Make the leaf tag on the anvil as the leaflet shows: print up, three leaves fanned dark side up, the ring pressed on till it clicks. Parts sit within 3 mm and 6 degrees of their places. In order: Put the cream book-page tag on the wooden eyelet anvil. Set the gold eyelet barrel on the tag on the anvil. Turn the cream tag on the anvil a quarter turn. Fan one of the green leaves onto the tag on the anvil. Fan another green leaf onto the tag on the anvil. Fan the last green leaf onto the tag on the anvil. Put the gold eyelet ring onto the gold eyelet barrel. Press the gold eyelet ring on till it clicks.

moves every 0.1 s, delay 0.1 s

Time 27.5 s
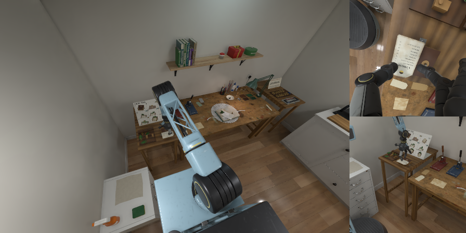C549 R473778435498600499439500579033t500468674i530623659m500524675r470623658e480606383

R445495490500468500500e472502484
R445495490500468500500i500502498
R446495491500468500500i500503497
R446495490500468500500
R447495491501468500500t500499500i500505496
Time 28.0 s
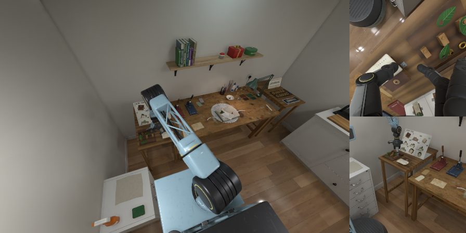C549 R446776430500600499406500533048t500463676i530621660m500535678r470624657e468607375

R448495491501469500500
R452496492501471500500i500503497
R460498493500475500500
R469500494500480500500
R482504497500485500500
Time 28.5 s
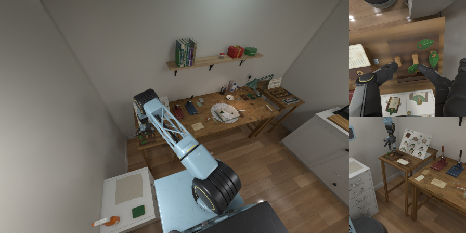C549 R422774426501600500401501484049t500463676i530625657m500535678r470624657e460611370

R490506498500490501500
R497505500500495501500
hold
hold
hold
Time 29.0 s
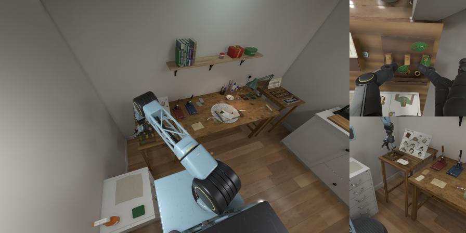C549 R418776425500600500404500471049t500463676i530625657m500535678r470624657e460613371

hold
hold
hold
R500502508500502498500t500503500m500496500
R499506518500505496500t500507500m500493500
R498510527499508495500t500510500m500490500
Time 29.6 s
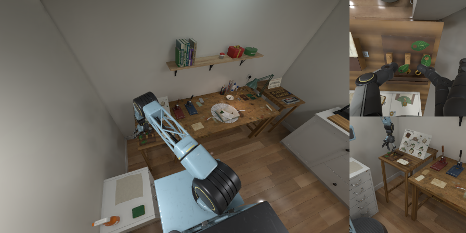C549 R418776427501600500404501473046t500464676i530625657m500533678r470624657e460614371

R497513530498509495500t500504500m500498500
R499513525499507496500t500510497i500497503m500484495r500497503
R500513515500504497500t500501500i500500501m500498500r500501500
R499507506t500503501m500497501r500501500
Rt500500501m500500501
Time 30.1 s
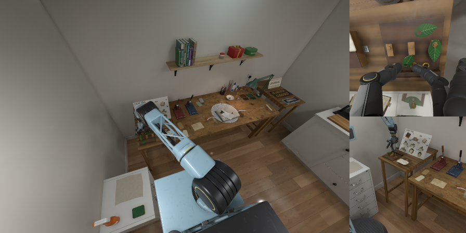C549 R417783438509600497402508484027t500473675i530624658m500523677r470625657e460634371

Rt500517494i500498502m500474489r500497503
R501500500500501500500t500501500i500501499m500500501r500499500
Rt500504499i500501499m500496499
Rt500495503i500502498m500513505r500503497
Rm500508502r500503497
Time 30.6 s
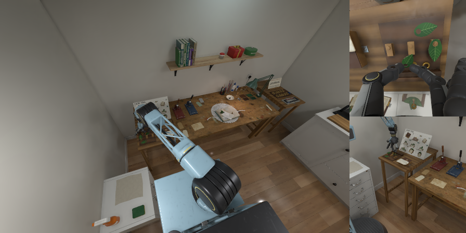C549 R417783438509600497401508485013t500479674i530623659m500515676r470620661e459634371

Rr500503497
Ri500503497r500503497
R500503500r500503497
R500509500501500500500r500506495
R500514500502500499500
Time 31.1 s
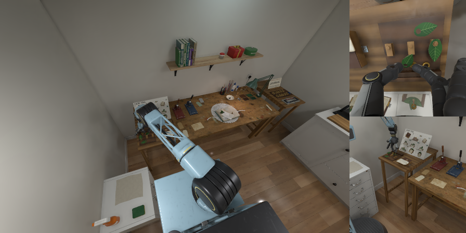C549 R417784438509600498401508485023t500476676i530622659m500522678r470619662e459635371

R500515500r500505496
R499513500501500500500r500503497
R500511500
R500506500
hold
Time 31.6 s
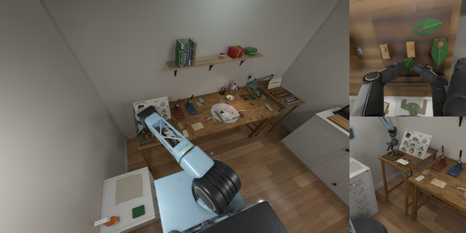C549 R417790438509600499402509485023t500476676i530622659m500522678r470624657e459641370

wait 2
Rt500502500i500502498m500499500
Rt500505500m500496500
Rt500505500
Rt500505500i500503497m500496500
Rt500505500m500496500
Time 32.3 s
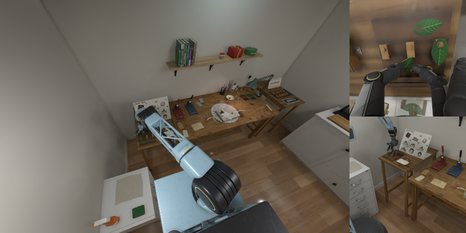C549 R417790438509600499402509485015t500480676i530621660m500519678r470625657e459641370

Rt500505500m500496500
Rt500502500m500496500
Rt500502499i500503497m500498499r500498502
Ri500501499r500495504
R501498500i500500499r500494505
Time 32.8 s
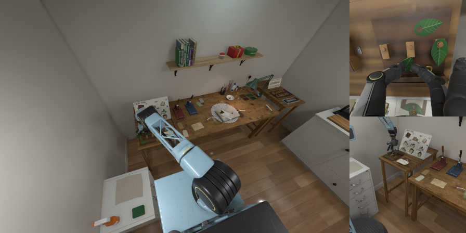C549 R417790438509600499402509485010t500483676i530621661m500517678r470625657e459641370

R501494499i500500499m500498499r500494505
R500490500i500501499m500498500r500496503e496489497
R500487500t500501500r500497502
R499485500i500509492m500501501r500507494
R500485500t500504501m500498501
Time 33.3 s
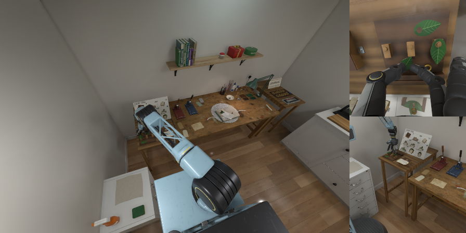C549 R417786438509600499402509485006t500485675i530616665m500514677r470616663e458635370

R500490500m500496500
Rt500504500m500495500
Rt500504500m500495500
Rm500495500
Rt500503499i500504496m500497499r500499501
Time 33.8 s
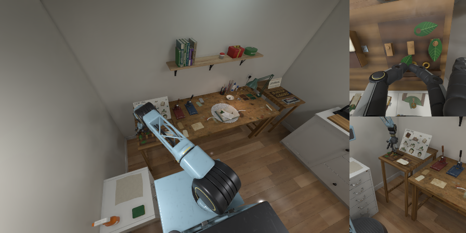C549 R417783438509600499402509485000t500489676i530620661m500510679r470624657e458633370

Rt500504498i500502498m500496498r500496504
Rr500495504
Rt500498499m500501499r500497502
Rt500490500i500503497m500508500r500502498
Rt500486500i500507494m500512500r500505496
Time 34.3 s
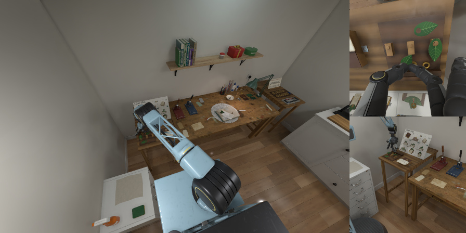C549 R417783438509600499402509485001t500487675i530618663m500512678r470621660e458633370

Rt500487500m500511500
Rt500492500i500508493m500507500
Ri500503497
hold
hold
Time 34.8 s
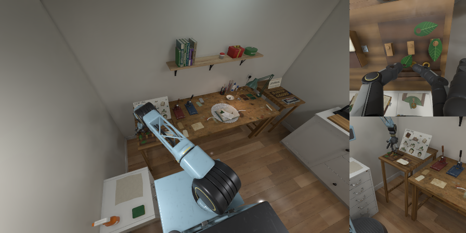C549 R417783438509600499402509485024t500475676i530624657m500523678r470625657e458633370

hold
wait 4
R500500499502502501500t500502500m500498500
R501500498505505502500t500503499i500499501m500494498r500499501
R501500496508507502500t500514495i500495505m500479492r500496503
R501500495510509503500t500501500i500501500m500499500r500500499
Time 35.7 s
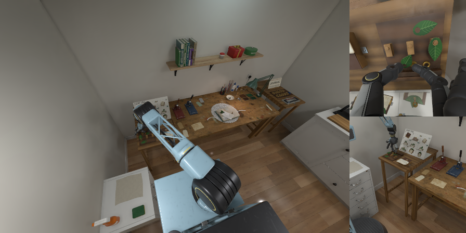C549 R417783438507600505401508491013t500479675i530623658m500515675r470623658e456629368

R500501494511510503500t500509497i500497502m500488496r500498501
R501500495512511502500t500495502i500502498m500510504r500503498
R501501495511510501500i500503497
R500501495510508501500i500505496
R500500497508506501500i500505496
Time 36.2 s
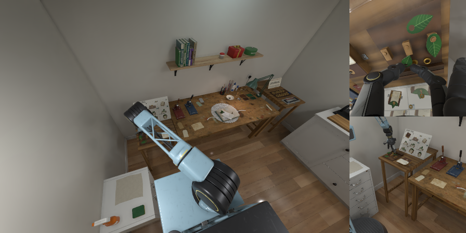C549 R418784436506597522401504510016t500479675i530622659m500519677r470625657e446624358

R500500498506504500500i500503497
R501500499503502500500i500501499
Ri500502498
hold
hold
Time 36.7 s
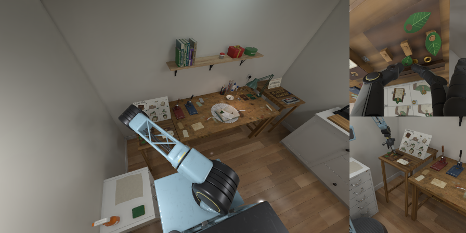C549 R418784435506596526401503514019t500478675i530623659m500520678r470624658e442624354

hold
R500503500
R501507501
R501510501
R501510501
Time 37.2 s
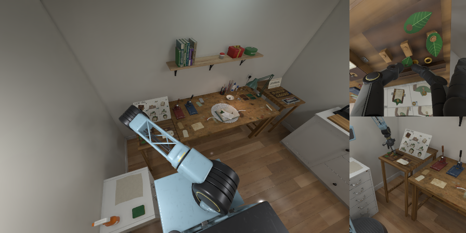C549 R418786435507596526401503514019t500478675i530623659m500520678r470624658e443626355

R501509501
R501508503500500501500
R501506504
R501505504
R501503504
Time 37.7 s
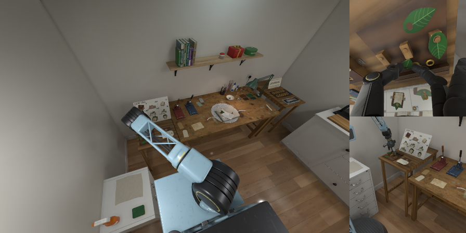C549 R418790437506596526401502514019t500478675i530623659m500520678r470624658e444630356

R501502503
R501501502
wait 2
Rt500500501i500502498m500499500
Rt500504500m500496500
Rt500504500
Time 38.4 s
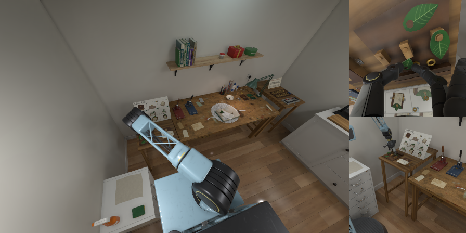C549 R419790438506596526401502514018t500478676i530623659m500520678r470624658e444631357

Rt500505500i500502498m500496500
Rt500504500m500496500
Rt500499500m500499500
R500499500t500501499i500501499m500497499r500499501
R500496500t500502499i500499500m500497499r500498502
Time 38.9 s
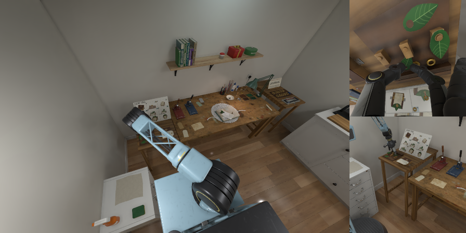C549 R419790438506596526401502514010t500482676i530622660m500515678r470624658e444631357

R500493500t500501500i500503497m500499500r500501499
R501490500t500504501m500497501
R501489500m500497501
R500486500t500504500m500496500
R500485500t500505500m500495500
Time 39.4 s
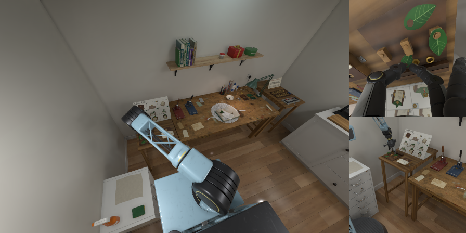C549 R419786438506596526401502514003t500485676i530620661m500511678r470623659e444626356

R500490500t500505500m500496500
Rt500502499i500503497m500497499r500500499
Rt500503499i500501499m500496498r500499501
R500499500i500500499m500495498r500498501
Ri500501499r500499500
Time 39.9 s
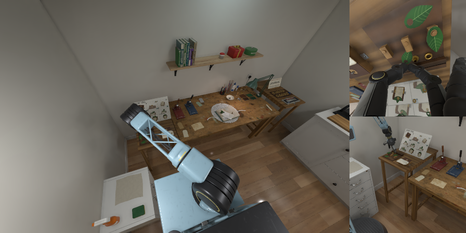C549 R419783438506596526401502514000t500488676i530619662m500508678r470620661e444624356

R501500500499499500500t500502499m500497499r500500499
R501502500496497501500t500496500i500503497m500503500r500503498
R502504500492494501500t500491500i500507493m500510500r500505496
R502505501488492502500t500490500i500508493m500511500r500504497
R502506501487491502500t500492500m500509500
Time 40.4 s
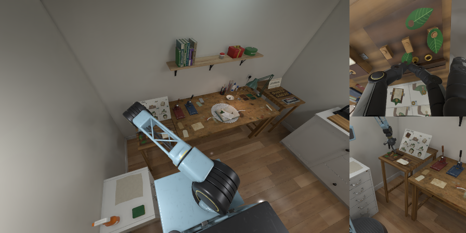C549 R419784437504598520400502508007t500484676i530617664m500514678r470623658e451624364

R502505502487491502500r500503498
R501504500489492501500r500501499
R502503500491494501500i500505496
R501502499494497501500
Ri500503497r500502498
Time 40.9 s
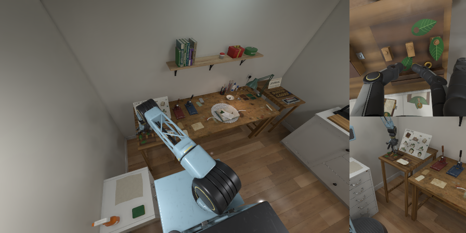C549 R419786437501600502400501494019t500478676i530623659m500520678r470623658e462629374

R500500500r500502498
hold
hold
Rr500503497
hold
hold
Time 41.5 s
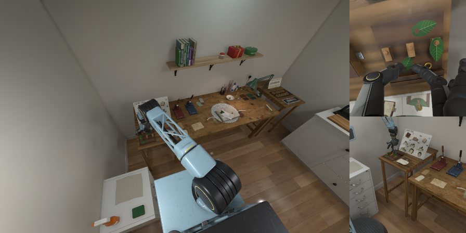C549 R419786437500600500400500494019t500478676i530625657m500520678r470623659e463630374

R500506500500500499500
R499512500
R499516500500500499500
R499513501500500499500
R501511500
R500508500
